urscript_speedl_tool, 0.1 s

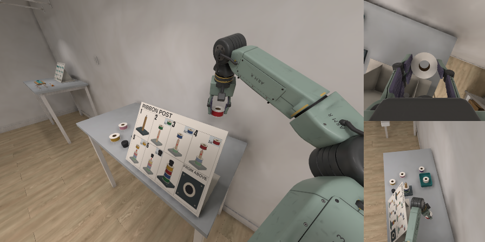R 160 230 501, 9 94 34, 96 0 -27, 55. Base. Camera 485, 0 50 87, 100 0 0

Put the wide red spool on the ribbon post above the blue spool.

speedl(in_tool([0.000, 0.000, 0.000, 0.00, 0.00, 0.00]), a=5)
rq_move(151)
set_base([0.014, 0.124, -0.06])
